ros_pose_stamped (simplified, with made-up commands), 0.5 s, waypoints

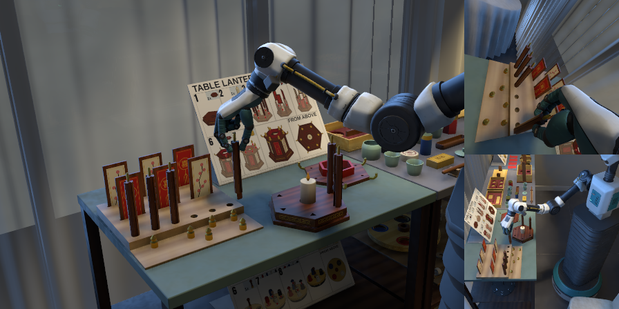R 658 -227 184, 1 0 -100, 89 45 1, 14, tips 15 32 124, 24 60 126, 7 61 125, -10 41 61, -21 40 55. Base. Camera 77 799 611, 47 -81 -36, -87 -48 -5
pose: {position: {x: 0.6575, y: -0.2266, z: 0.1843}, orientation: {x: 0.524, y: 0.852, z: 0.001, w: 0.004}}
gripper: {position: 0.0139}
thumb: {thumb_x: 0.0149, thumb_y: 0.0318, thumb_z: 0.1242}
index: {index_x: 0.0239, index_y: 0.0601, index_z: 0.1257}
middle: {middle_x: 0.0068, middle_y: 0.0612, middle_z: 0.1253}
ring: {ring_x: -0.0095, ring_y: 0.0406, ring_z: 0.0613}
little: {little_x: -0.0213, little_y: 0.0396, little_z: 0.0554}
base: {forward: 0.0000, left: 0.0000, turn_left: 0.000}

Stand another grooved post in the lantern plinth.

pose: {position: {x: 0.4936, y: -0.2414, z: 0.1963}, orientation: {x: 0.690, y: 0.724, z: 0.012, w: 0.006}}
gripper: {position: 0.0005}
thumb: {thumb_x: 0.0156, thumb_y: 0.0371, thumb_z: 0.1228}
index: {index_x: 0.0233, index_y: 0.0566, index_z: 0.1247}
middle: {middle_x: 0.0066, middle_y: 0.0591, middle_z: 0.1246}
ring: {ring_x: -0.0096, ring_y: 0.0408, ring_z: 0.0612}
little: {little_x: -0.0207, little_y: 0.0395, little_z: 0.0561}
